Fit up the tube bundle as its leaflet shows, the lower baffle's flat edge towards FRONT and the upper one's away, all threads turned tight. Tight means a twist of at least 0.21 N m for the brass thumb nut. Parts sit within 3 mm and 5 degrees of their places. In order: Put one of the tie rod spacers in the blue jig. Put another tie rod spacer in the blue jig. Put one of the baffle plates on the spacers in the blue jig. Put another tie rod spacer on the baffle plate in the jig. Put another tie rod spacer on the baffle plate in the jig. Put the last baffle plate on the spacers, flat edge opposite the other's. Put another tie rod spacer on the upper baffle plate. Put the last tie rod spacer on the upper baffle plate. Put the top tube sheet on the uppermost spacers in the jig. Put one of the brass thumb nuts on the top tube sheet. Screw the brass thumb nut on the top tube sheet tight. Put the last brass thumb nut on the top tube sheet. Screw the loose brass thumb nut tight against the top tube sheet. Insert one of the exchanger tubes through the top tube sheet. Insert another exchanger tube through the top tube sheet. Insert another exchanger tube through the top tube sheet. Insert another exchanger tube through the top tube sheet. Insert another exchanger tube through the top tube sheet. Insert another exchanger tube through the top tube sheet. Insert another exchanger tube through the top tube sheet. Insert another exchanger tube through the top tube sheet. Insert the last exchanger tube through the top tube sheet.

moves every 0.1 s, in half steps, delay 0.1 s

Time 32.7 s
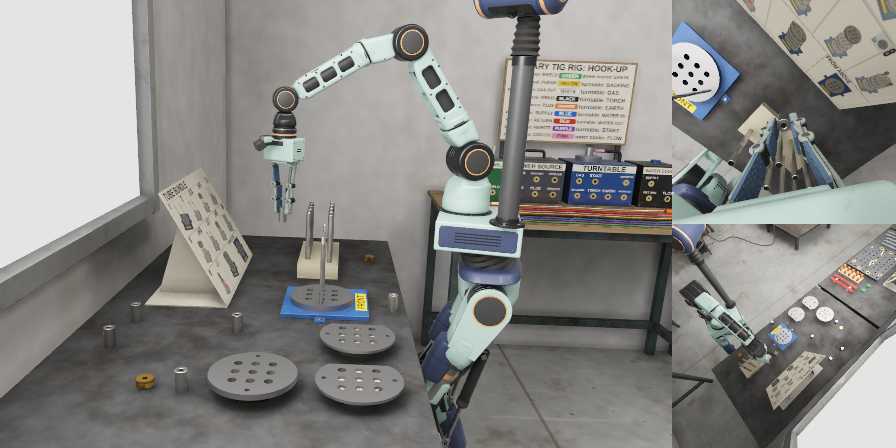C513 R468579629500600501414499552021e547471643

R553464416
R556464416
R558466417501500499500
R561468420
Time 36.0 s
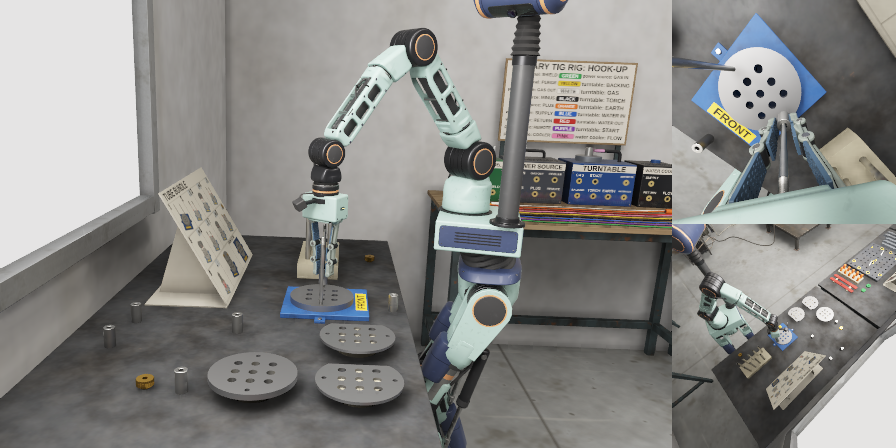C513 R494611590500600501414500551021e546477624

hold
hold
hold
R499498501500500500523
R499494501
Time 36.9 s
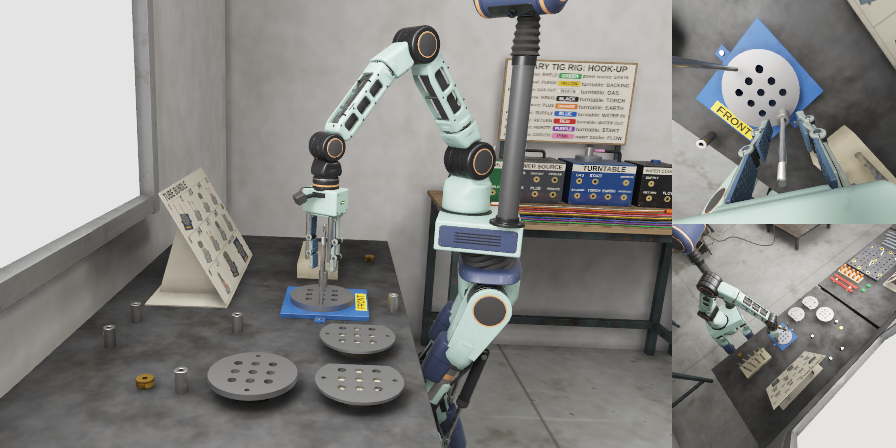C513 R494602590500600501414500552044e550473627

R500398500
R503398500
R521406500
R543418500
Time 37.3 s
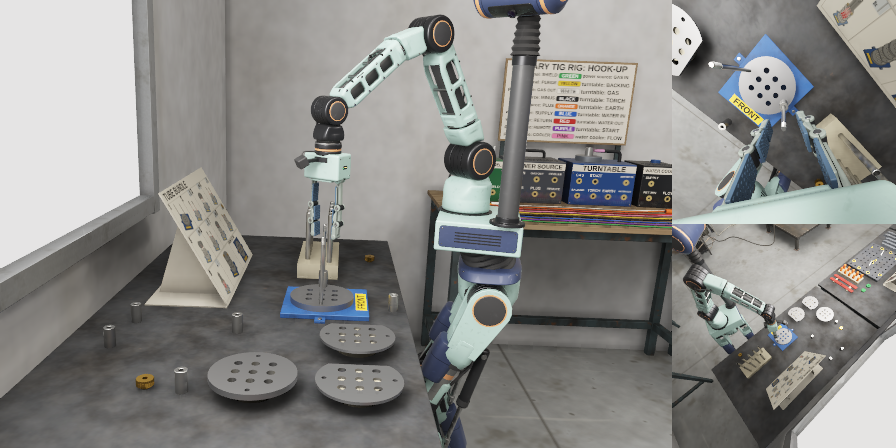C513 R496580590500600501414499552044e560466633

R571462502
R588510501
R592540496
R590550489
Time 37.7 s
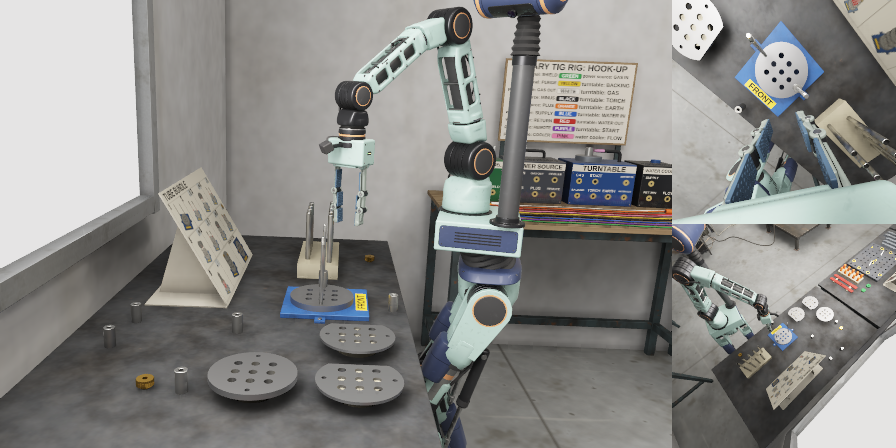C513 R513579590500600501414499552044e571461638

R584556475
R574560462
R564562447
R553562437500498500500
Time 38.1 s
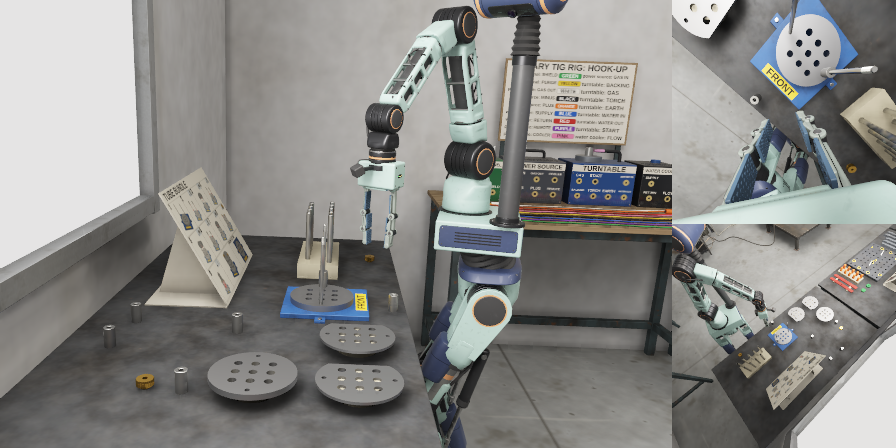C513 R529591582500600501414499552044e571462633

R540562440
R528558450
R515548471e485522460
R505536488e491514474
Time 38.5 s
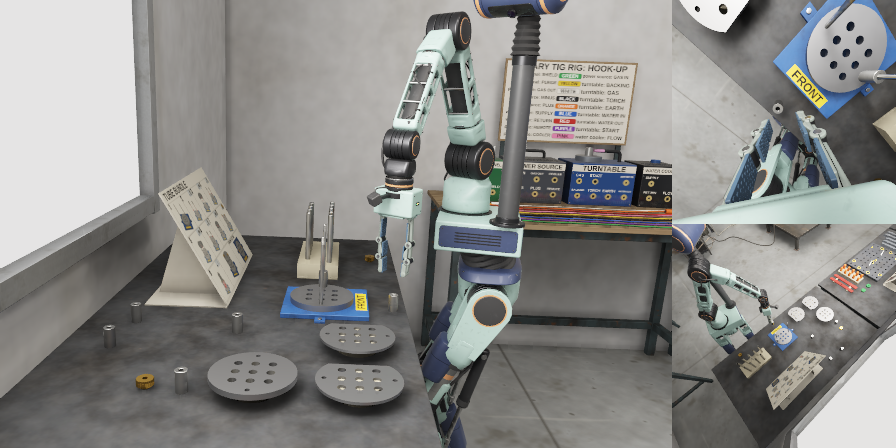C513 R536604572500600502414499551044e566468621

R499522499
R499512501
R499506501
R500502500
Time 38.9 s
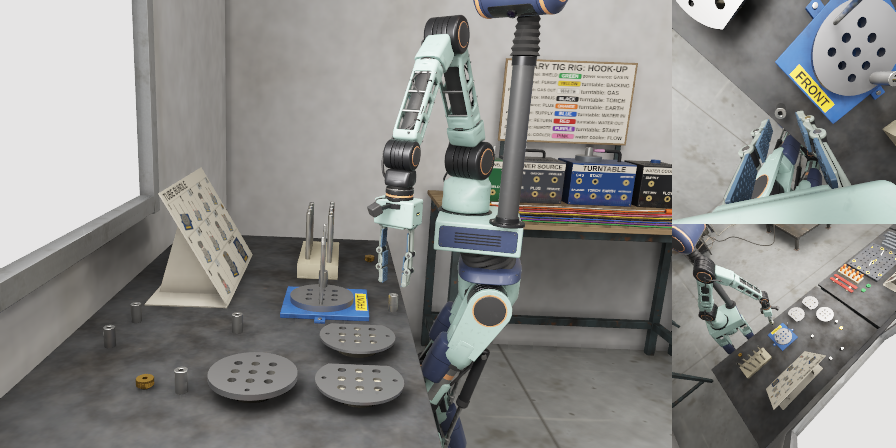C513 R536607572500600501414499551044e565469619

hold
hold
R500518492
R499536486
R499542489
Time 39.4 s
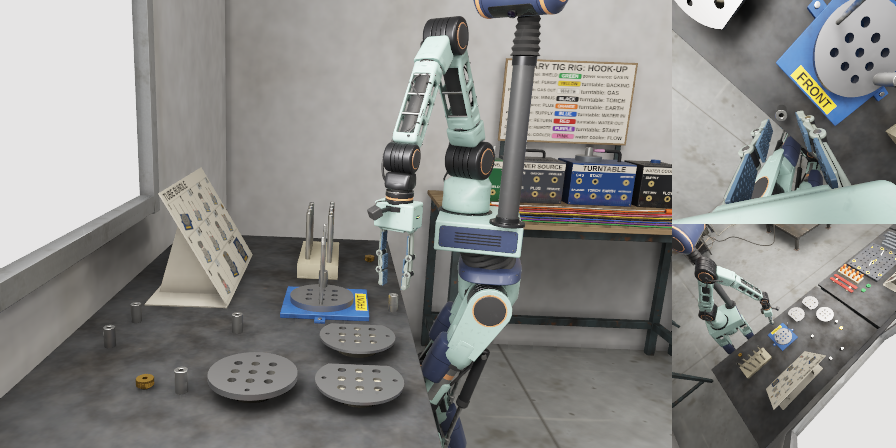C513 R536611570500600501414499551044e563471616

R498536496
R500526500
R500514500
hold
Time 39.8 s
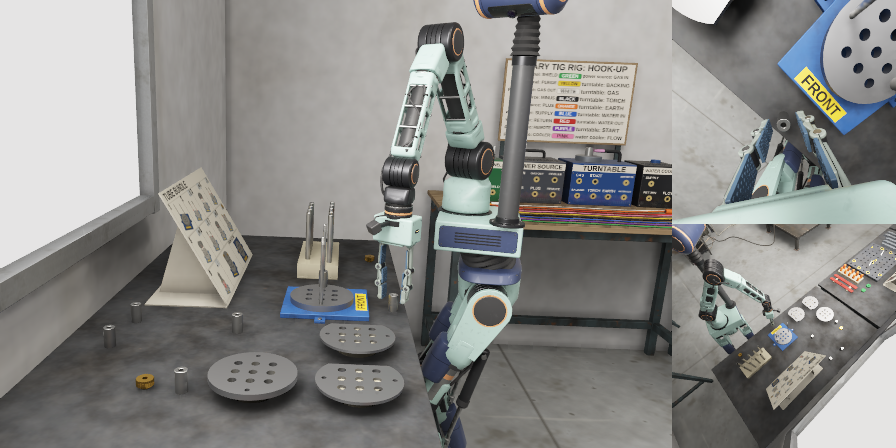C513 R536617569500600501414499551044e561474612

hold
R500500500
hold
R500500500500500500460
R500500500500500500460
R500500500500500500460
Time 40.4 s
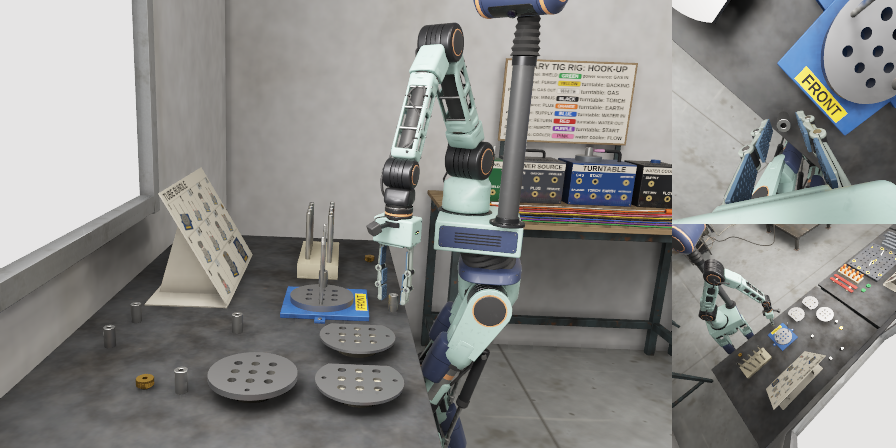C513 R536617570500600501414499551038e561474612

R500500500500500500467
hold
hold
R500496500
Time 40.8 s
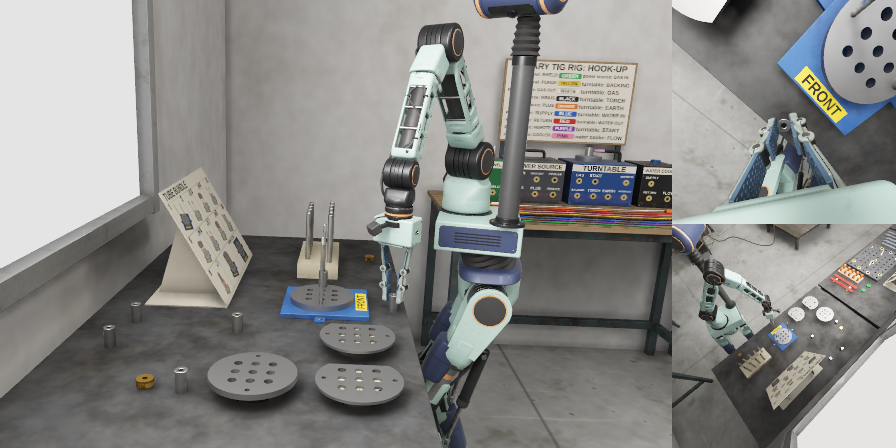C513 R536617569500600501414499551021e561474612

R500478500
R496454499
R486428498
R471412493
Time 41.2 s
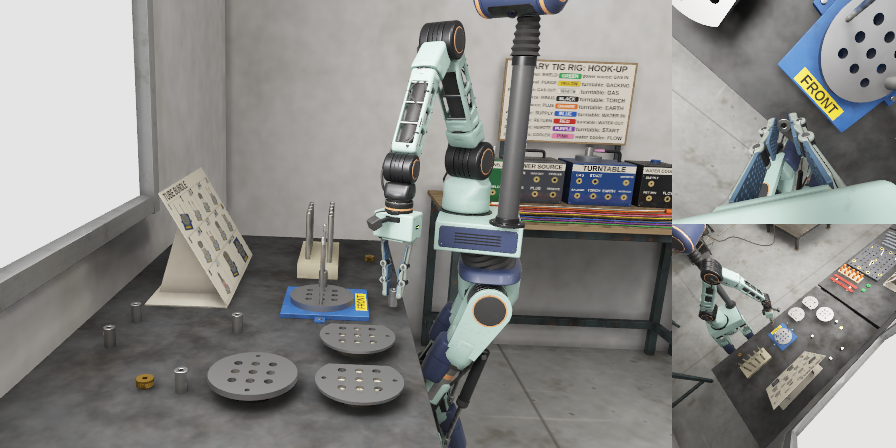C513 R535611569500600501414499551021e564470618

R454412488
R438420485
R430426483
R427428483
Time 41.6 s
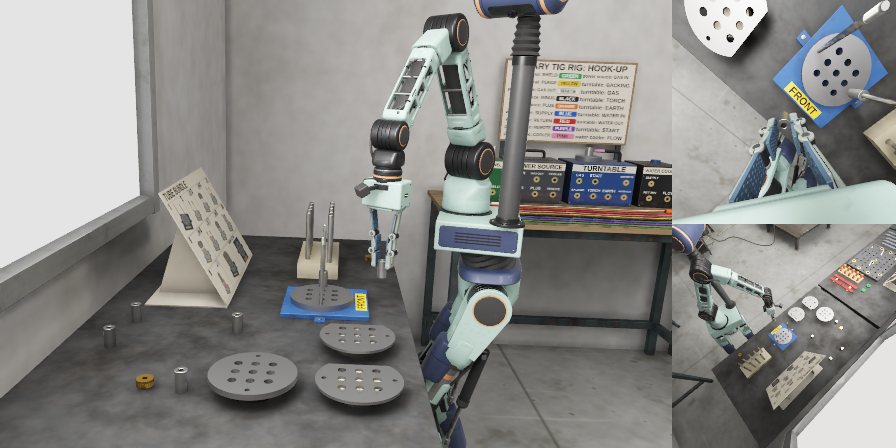C513 R524592567500600501414500551021e564467624

R425430484
R424430483
R425430482
R427432483501500501500
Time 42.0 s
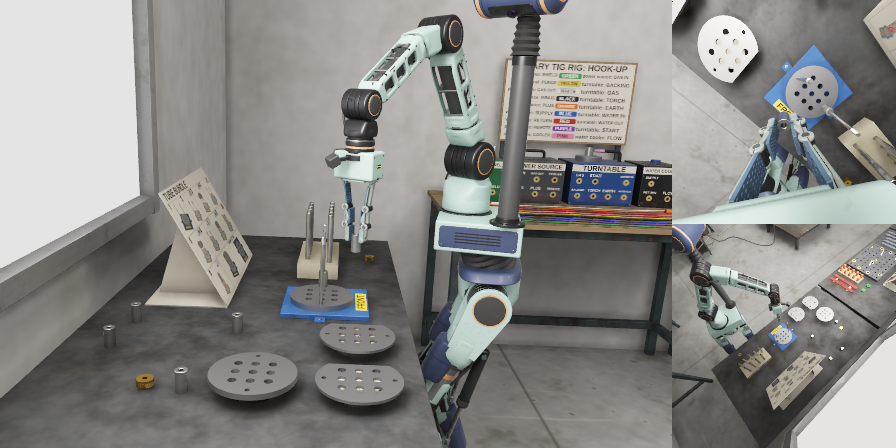C513 R508577563500600501414500551021e560469623

R435444485
R445460486
R464486492
R481510497
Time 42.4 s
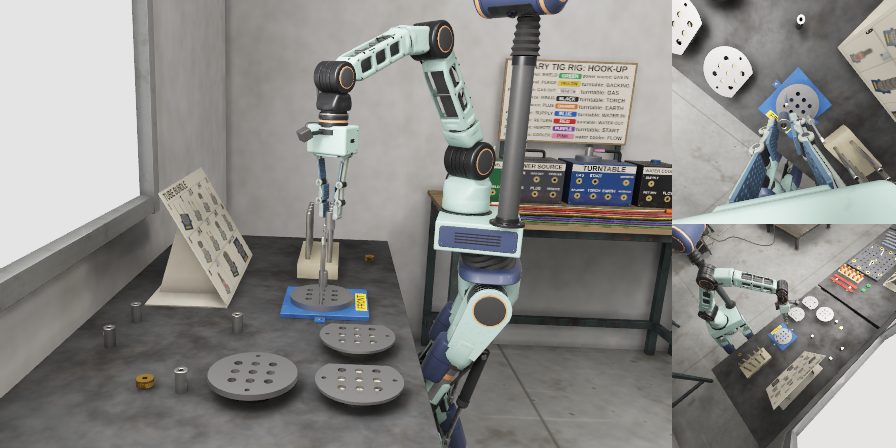C513 R495566560500600502414499551021e554473621

R494516497
R499512499
R501506499
hold
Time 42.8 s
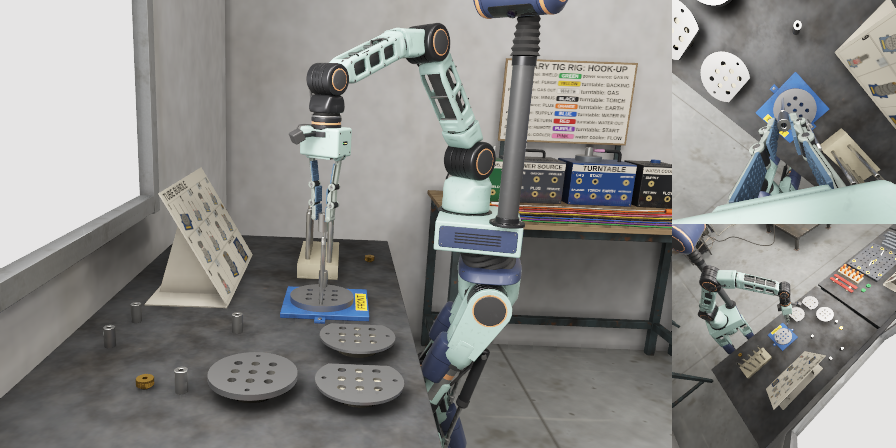C513 R494569560500600502414499551021e553474620

hold
R500500500
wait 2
R500506500
R501512499501500499500
R501518499
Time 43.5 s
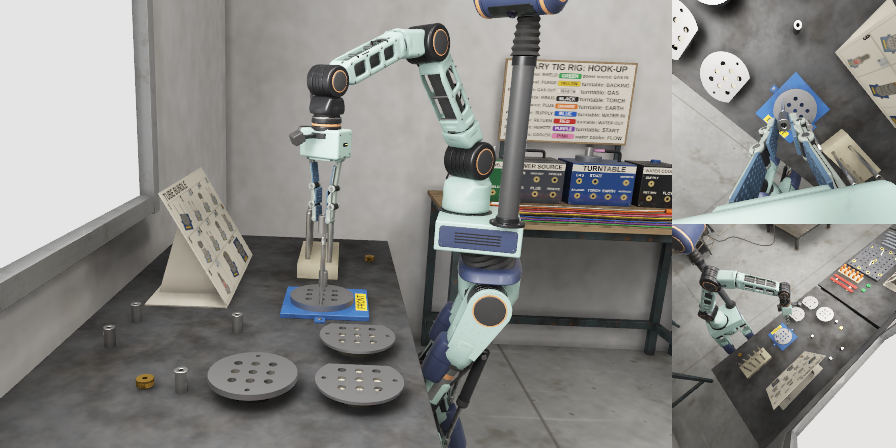C513 R494570560500600502414499551021e553475620

R501520499
R500532500
R500548500
R499568501
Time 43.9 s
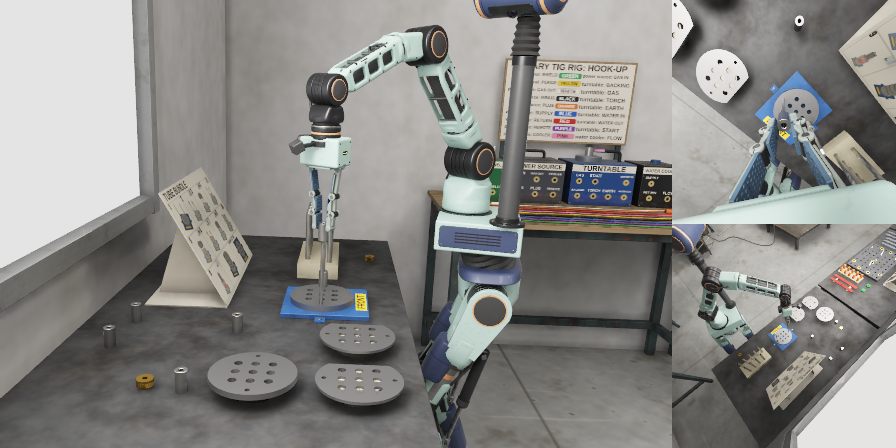C513 R494576560500600503414499551021e551476618

R499580501
R500588500
R500588500e483526474
R500582500
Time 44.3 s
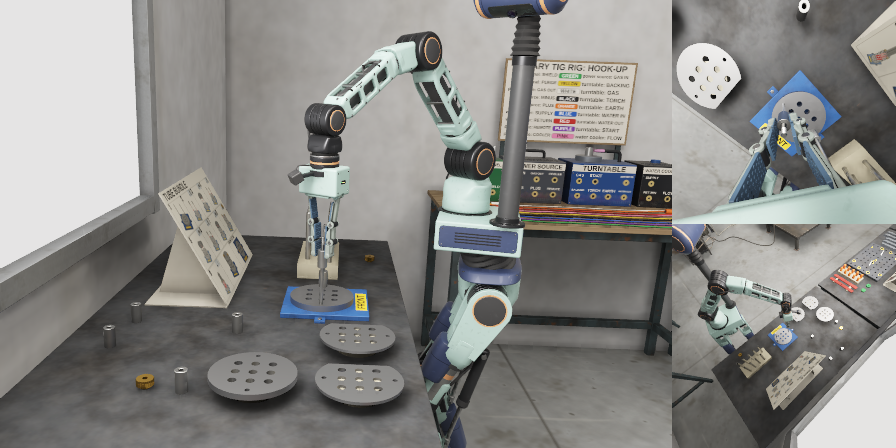C513 R494594560501600503414499551021e546482614

R500574500
R499556501
R499536501
R499520501
